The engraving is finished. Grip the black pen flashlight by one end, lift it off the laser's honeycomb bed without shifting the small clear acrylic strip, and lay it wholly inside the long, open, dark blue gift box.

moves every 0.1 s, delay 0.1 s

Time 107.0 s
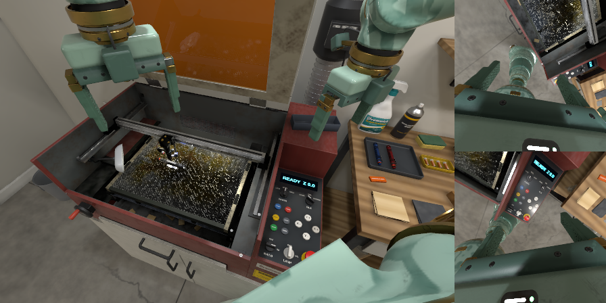C547 R559570329500600501590499543110e609490283 L465554317500600500590500544110e415505265

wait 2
R502501501501501501500
R504502504502502503500
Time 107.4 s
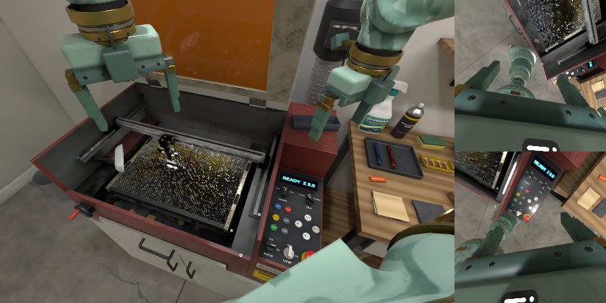C547 R559570329500600501590499543110e610490282 L465554317500600500590500544110e415505265

R506503507502503505500
R508506510503504507500e518520496
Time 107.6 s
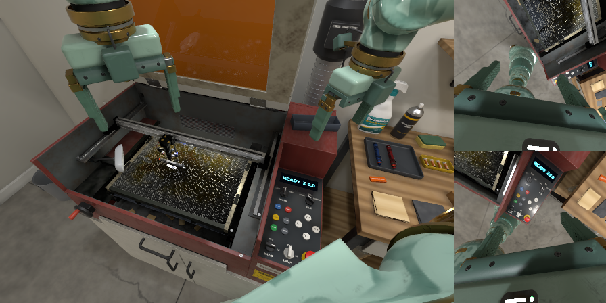C547 R560571330497600502591501542110e612492281 L465554317500600500590500544110e415505265

R508509512504504509500e522527495
R506512514504504510500e522532497
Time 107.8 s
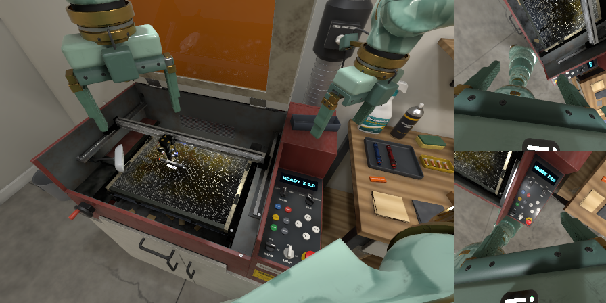C547 R562573333491600505592506539110e617498280 L465554317500600500590500544110e415506265

R503516515504504510500e521537500 L500499499
R498520516504503511500e519542503
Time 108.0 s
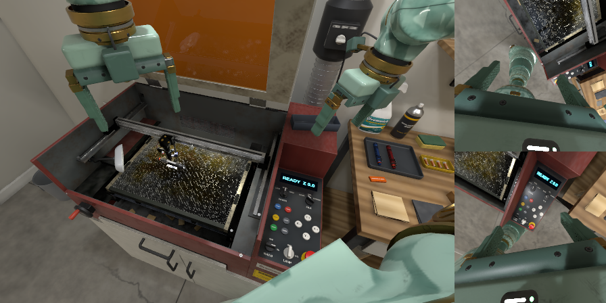C547 R563576336484598508592512536110e622507280 L465554317500600500590500544110e415505265

R491523517504501512500e516546506
R483526518505499512500e510548512
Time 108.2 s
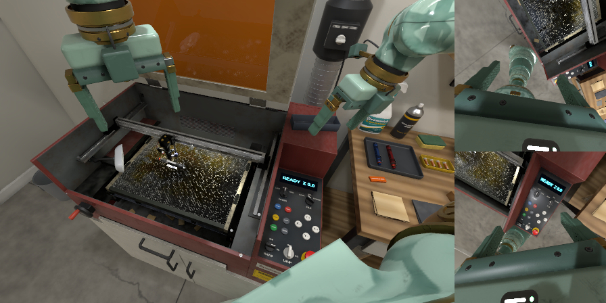C547 R562581340475596511592520535110e625517282 L465554317500600500590500544110e415505265

R473527518505497511500e504548518
R462526517505494510500e497546525
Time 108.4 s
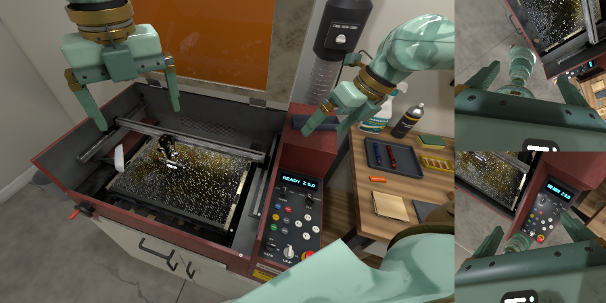C547 R559585343468594513590525536110e626522283 L465553317500600500590500544110e415505265

R453523516506491509500e489543532
R445519515507488507500e482538536
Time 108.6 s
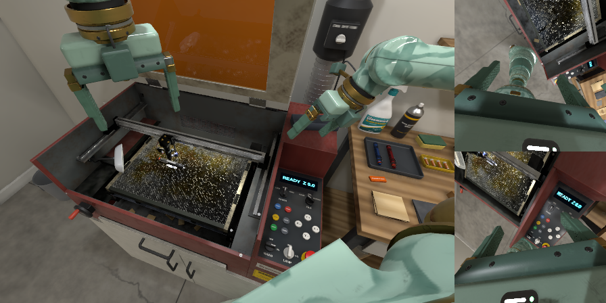C547 R549593348458590515584532543110e624537293 L465553317500600500590500544110e415505265

R440515513509486504500e475530539
R438510510511485502500e469516540
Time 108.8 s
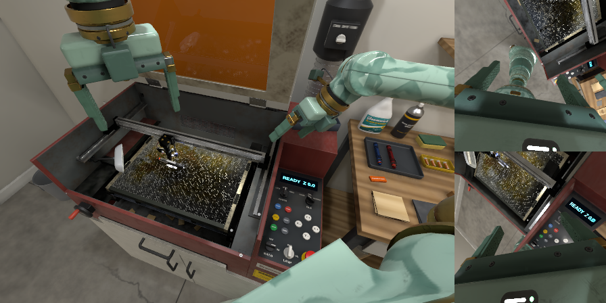C547 R539596350454588515580534550110e621542297 L465554317500600500590500544110e415505265

R439504508513484500500e465506539
R443500506514484498500e463498536
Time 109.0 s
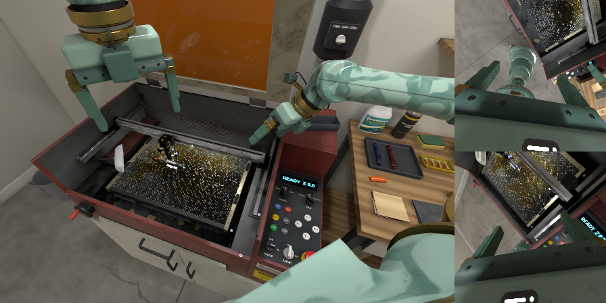C547 R526599353451586516573530562110e614546306 L465554317500600500590500544110e415505265

R448497505515484496500e463493532
R454495504516484495500e463487528
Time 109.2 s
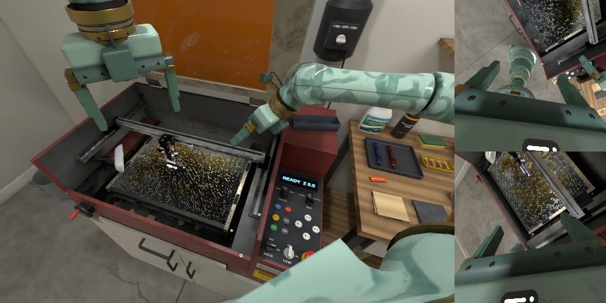C547 R510599354450585519562520576110e602545318 L465554317500600500590500544110e415505265

R462494505516486495500e465479523
R469492505515487494500e471478517
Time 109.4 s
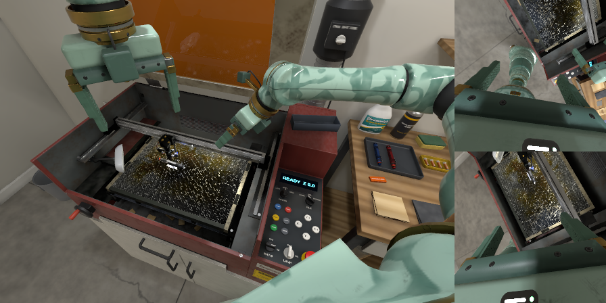C547 R500598356451584523553507584110e594540323 L465554317500600500590500544110e415505265

R476491506514489494500e474480513
R482493506512491495500e477480509 Le500501500
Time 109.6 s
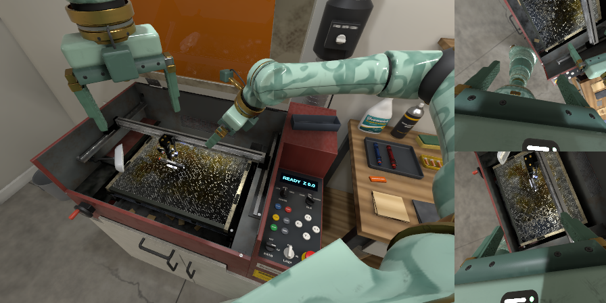C547 R493597357453584528545495589110e588537326 L465554317500600500590500544110e415506265

R487494504510493495500e483483506
R491494504508495496500e486487504
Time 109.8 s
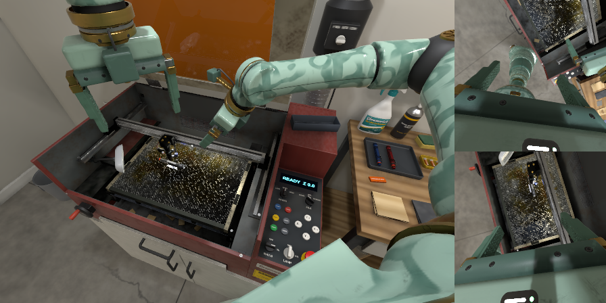C547 R490595358454583532538486591110e584532327 L465554317500600500590500544110e415505265

R495496502e492492502
R498498501502499499500
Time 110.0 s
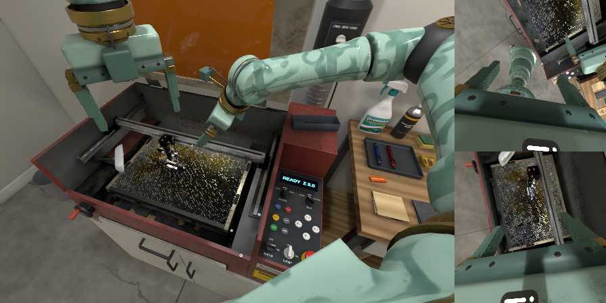C547 R488594359455582535535480592110e582530328 L465554317500600500590500544110e415505265

R499499500501500500500
hold
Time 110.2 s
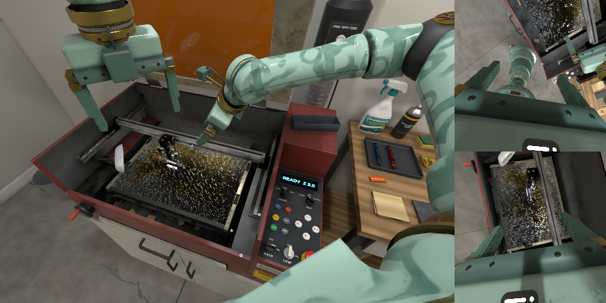C547 R487594360455582536534479591110e581530328 L465554317500600500590500544110e415505265

hold
hold
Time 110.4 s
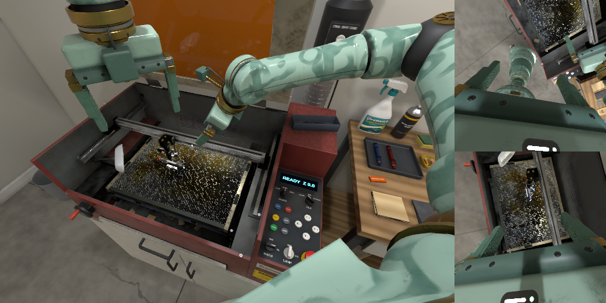C547 R487594359455582536535479591110e581530328 L465554317500600500590500544110e415506265

hold
R501499499
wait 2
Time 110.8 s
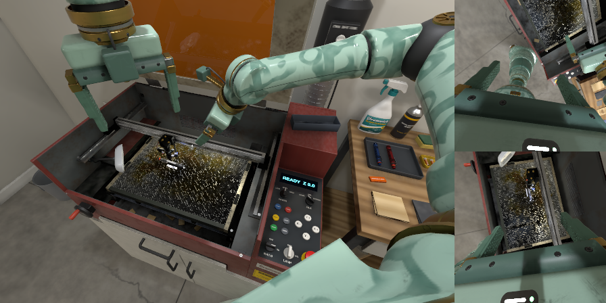C547 R488594359455582536535479591110e582530328 L465554317500600500590500544110e415506265

hold
R500501499 L500502499
R500506499e501514501 L500507500e501504499
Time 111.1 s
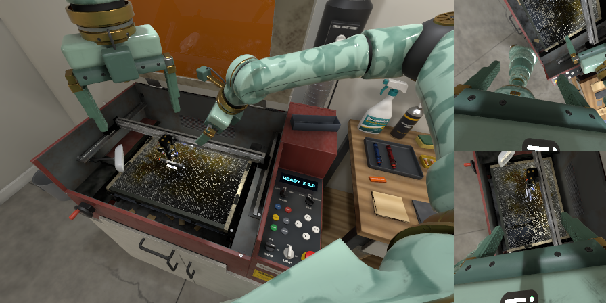C547 R488594359455582536535479591110e582530328 L465554317500600500590500544110e415506265

R500513500e503526501 L500513500e501508499
R500519500e502531502 L500518500e500513500
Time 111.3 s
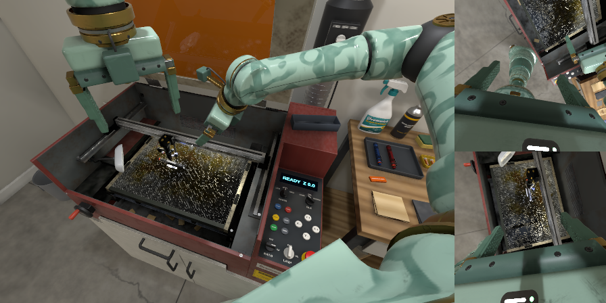C547 R488594359455582536535479591110e582531328 L465554317500600500590500544110e415505265

R500522500e502531502 L500522500e499516501
R500523500e502530502 L500523500e499518501
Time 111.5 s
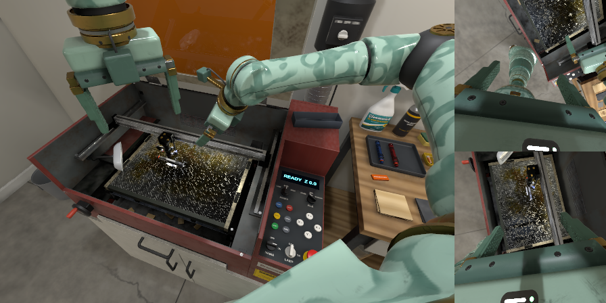C547 R488595359455582536535479591110e583537328 L465555316500600500590500544110e415505264

R500520500e501527502 L500520500e499518501
R500518499e501526502 L500518499e499518501
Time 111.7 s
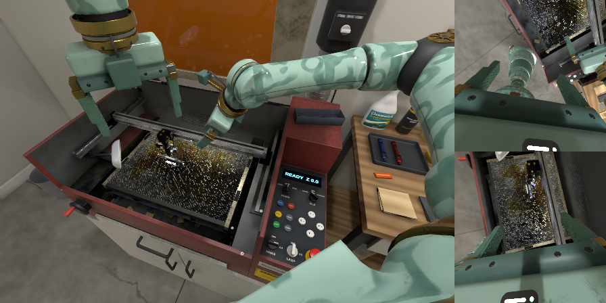C547 R488596358455582536535479591110e583537328 L465556316500600500590500544110e415504264

R500521499e501528502 L500520499e498519501
R499522499e501528502 L500521500e498520502
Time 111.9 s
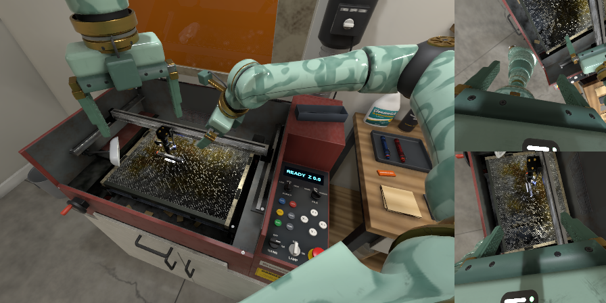C547 R489595357455582536535479591110e584540327 L466555315500600500590500544110e415504263

R500521500e501527502 L500521500e498519502
R500519500e501525502 L500519499e498518502
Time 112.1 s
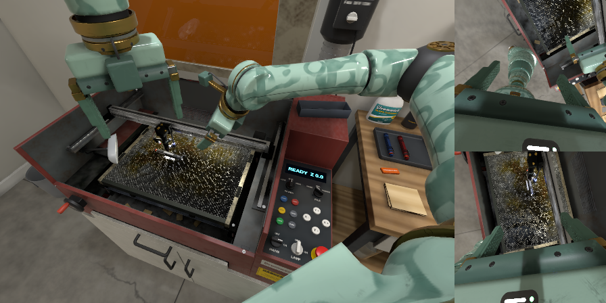C547 R489596356455582536535479591110e585542327 L466556314500600500590500544110e415504263

R500518500e501525502 L500518499e498518502
R500519499e501525502 L500518500e498518502
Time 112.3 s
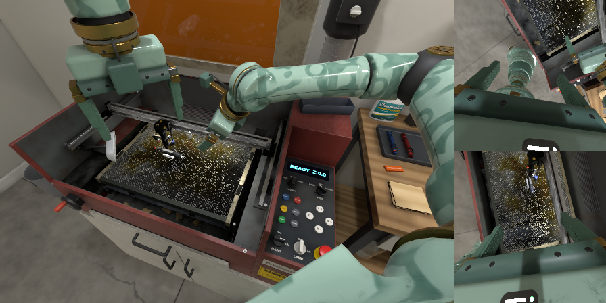C547 R489596356455582536535479591110e585543326 L466556313500600500590500544110e415504263

R500519499e501525502 L500519500e498518502
R500519500e501526502 L500519499e498518502
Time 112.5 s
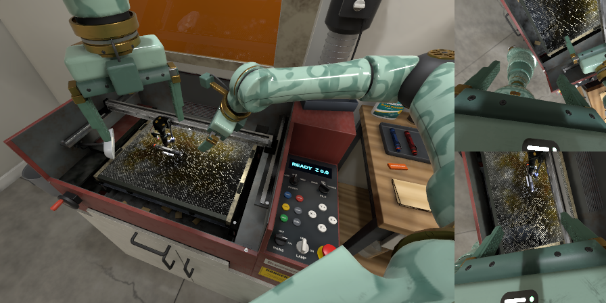C547 R490596355455582536535479591110e586544326 L467556313500600500590500544110e415504262

R500519500e501526503 L500519499e497519502
R500520499e501528503 L500520499e497520503
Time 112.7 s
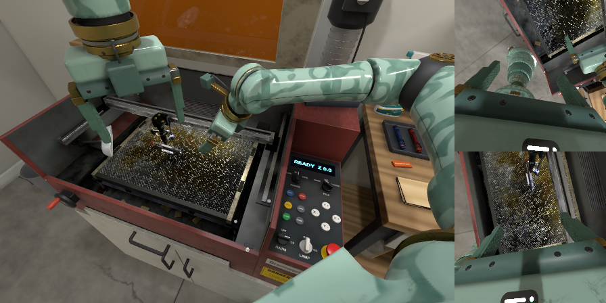C547 R490596354455582536535479591110e587545325 L467555311500600500590500544110e415503262

R500519499e501529503 L500519499e498519503
R500514500500499500500e501527503 L500515499e498516502
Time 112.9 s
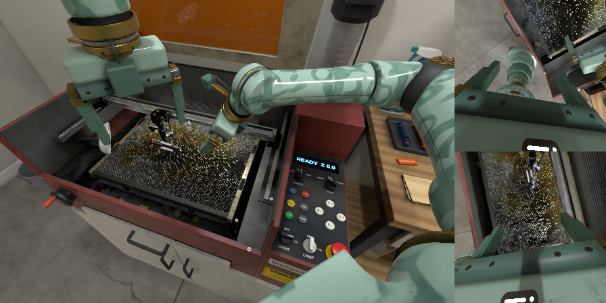C547 R491595352455582536535479591110e588547325 L468555310500600500590500544110e415503261

R500508499e501521502 L501509499e499510501
Re501513500
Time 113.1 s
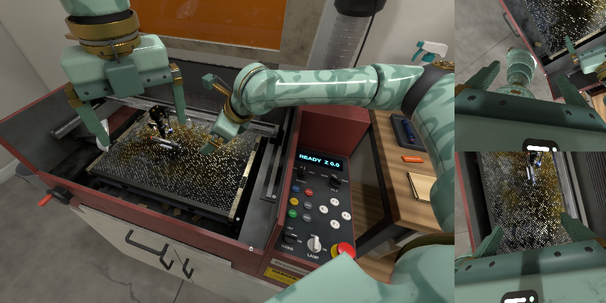C547 R492594351455582535534480592110e589547324 L469554309500600500590500544110e416501260

hold
hold
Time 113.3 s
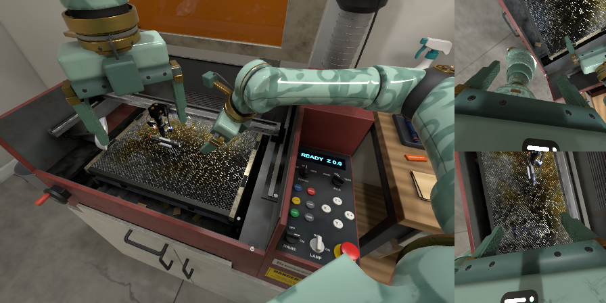C547 R492593351455582535534480592110e589548323 L469553308500600500590500544110e416500259

R500501500
hold
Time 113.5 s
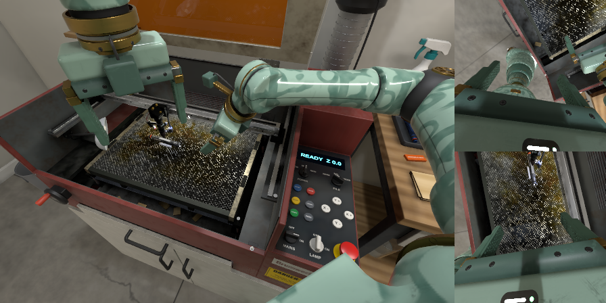C547 R492593351455582535534479592110e589548324 L469553308500600500590500544110e416500260

L500500499
Re501490501
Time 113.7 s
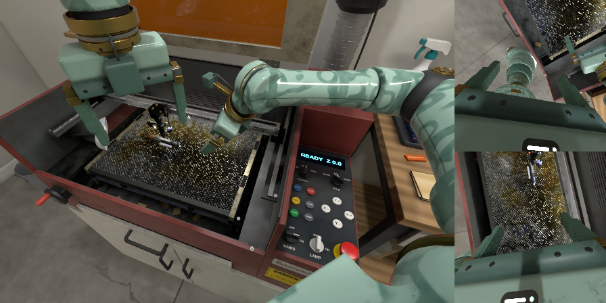C547 R492593351455582535534480592110e589548323 L469553308500600500590500544110e416500260

Re499479502
Re499476502
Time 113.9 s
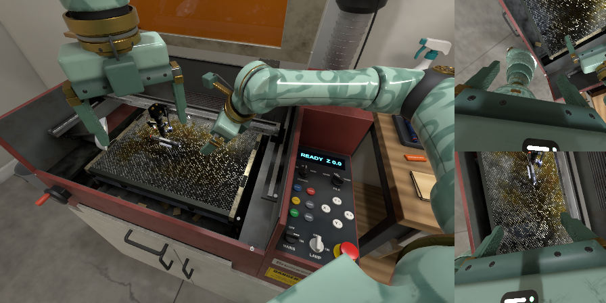C547 R492593351455582535534479592110e588543324 L469553308500600500590500544110e416500260

Re499477501
R501500499e496477501
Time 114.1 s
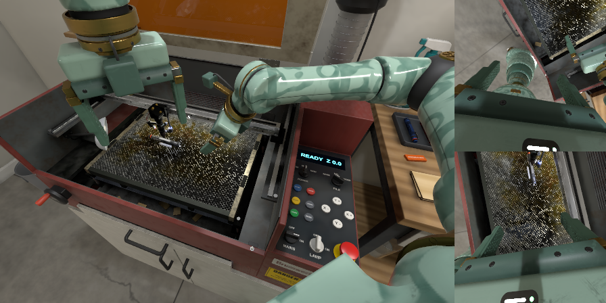C547 R492593351455582536534479592110e588541324 L469553308500600500590500544110e416500260

Re497475500
Re494478500
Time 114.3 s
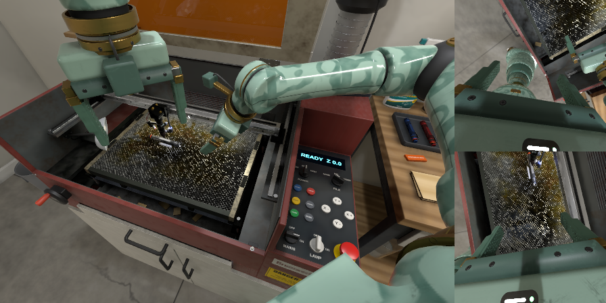C547 R492593351455582536534479592110e588535324 L469553308500600500590500544110e416500259

R500499500500501500500
hold
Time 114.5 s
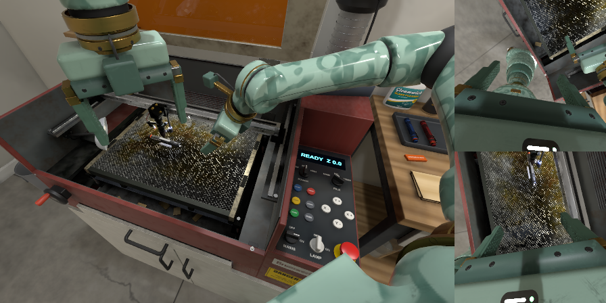C547 R492593351455582536534479592110e587530324 L469553308500600500590500544110e416500259

hold
hold
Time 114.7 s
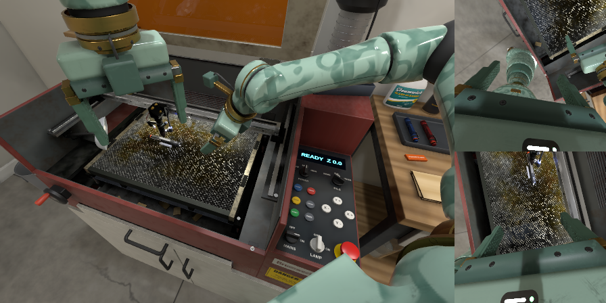C547 R492593351455582536535479591110e587530324 L469553308500600500590500544110e416500259

hold
R492505504500500500486
R482510510500501500462
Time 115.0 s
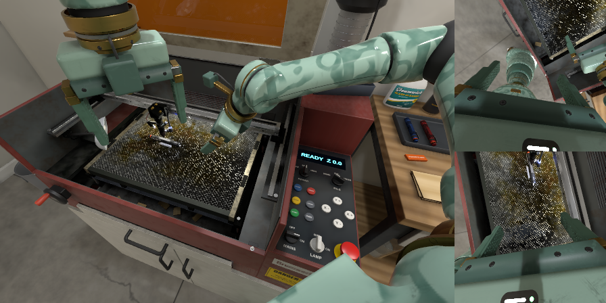C547 R491593351455582536535479591110e585530325 L469553308500600500590500544110e416500259

R474515515500502500500
R469518519500502500467
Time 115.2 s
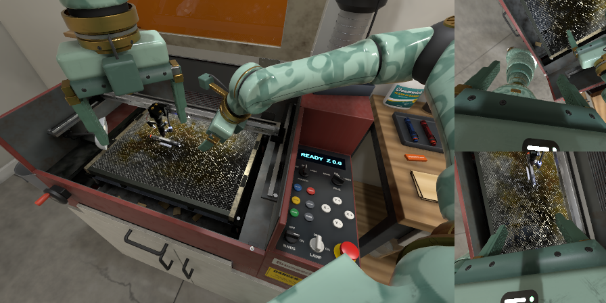C547 R488595353456582536536479591077e582531326 L469553308500600500590500544110e416500259

R466521521500502500500
R465524523501503500485
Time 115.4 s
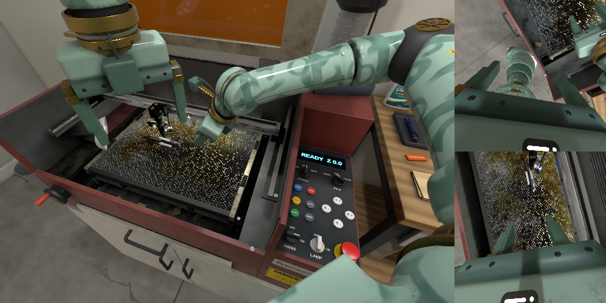C547 R479600358457582536537480590044e570534330 L469553308500600500590500544110e416500259

R467527524e458516505
R470529524501502501500
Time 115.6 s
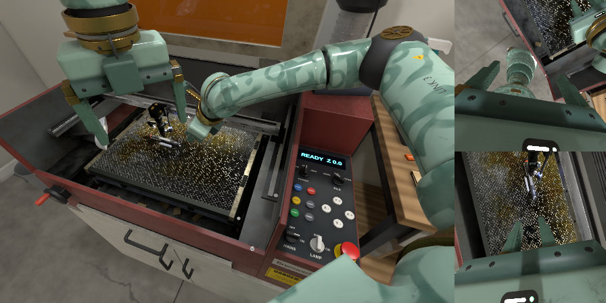C547 R472606364458582538539479590029e560538331 L469553308500600500590500544110e416500259

R476529522
R482527519
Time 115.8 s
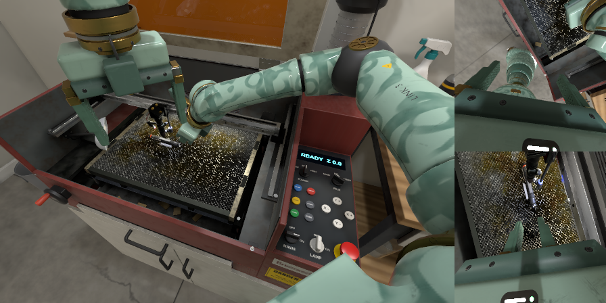C547 R467612368458582538540479589029e556540331 L469553308500600500590500544110e416500259

R487521516
R491515511
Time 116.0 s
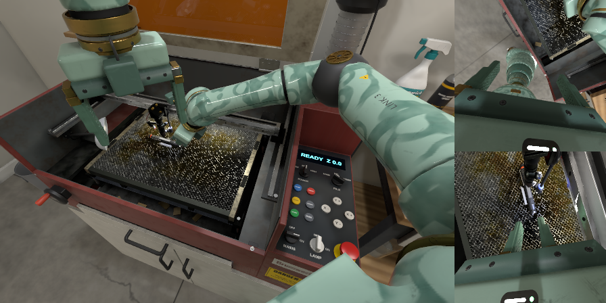C547 R463618372458582538540479589029e550545330 L469553308500600500590500544110e416500259

R496508505
hold
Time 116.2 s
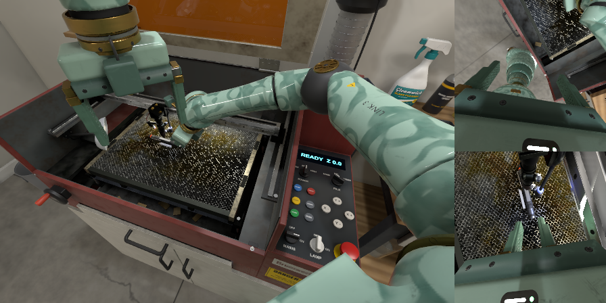C547 R460622375458582538540479589029e546549330 L469553308500600500590500544110e416500259

R500499500
hold
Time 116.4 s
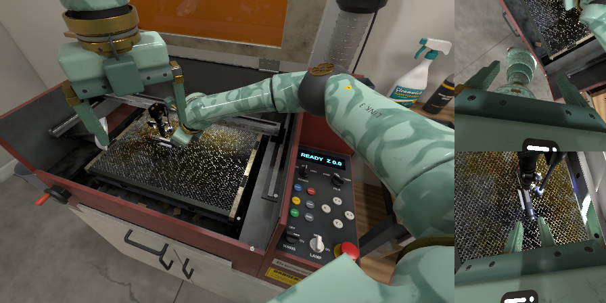C547 R460623375458582538540479589029e546549330 L469553308500600500590500544110e416500260

R499501500
R495508505
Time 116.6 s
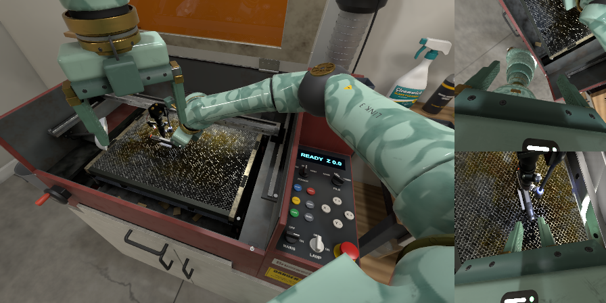C547 R460623375458582539540479589029e546549330 L469553308500600500590500544110e416500260

R490514510500499500500
R489517511
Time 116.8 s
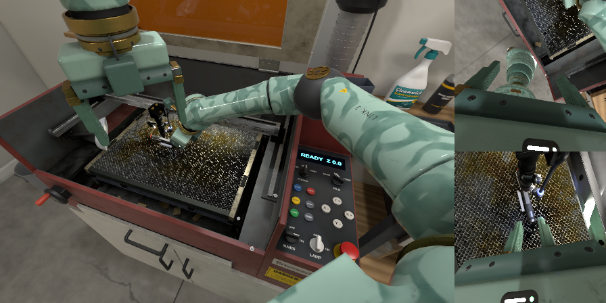C547 R458626377457582538540479589029e542552329 L469553308500600500590500544110e416500260

R490515509500499500500
R493512507
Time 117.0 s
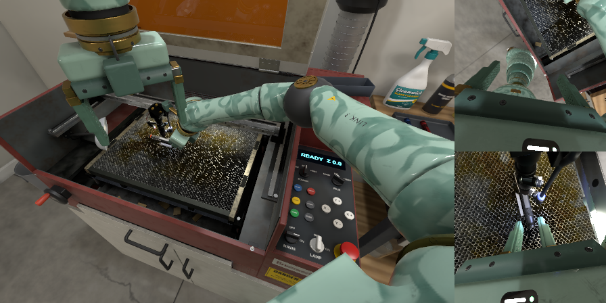C547 R456630379457582537539479590029e538555327 L469553308500600500590500544110e416500259

R496509504
R497505502
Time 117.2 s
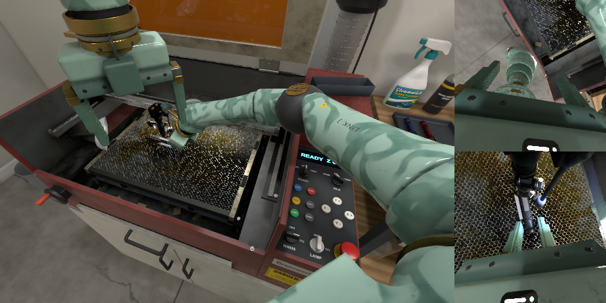C547 R455632380457582537539480590029e536558326 L469553308500600500590500544110e416500260

hold
R500500500501500500471
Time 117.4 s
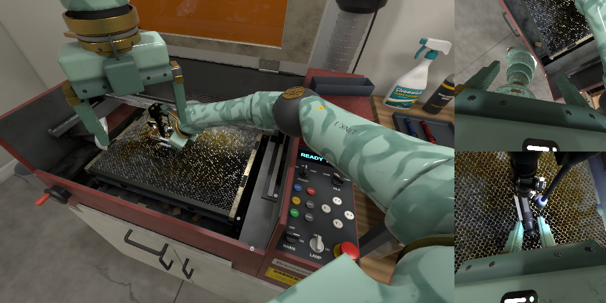C547 R454633381457582537539479590029e535558326 L469553308500600500590500544110e416500260

R500499500
R500499500500500500500
